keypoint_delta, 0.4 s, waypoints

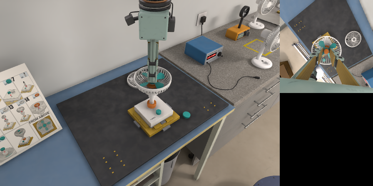R 39 447 571, 0 100 0, 11 0 99, 33. Camera 689, -1 69 72, 100 2 0

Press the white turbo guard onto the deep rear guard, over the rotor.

R500497500500500505500500496
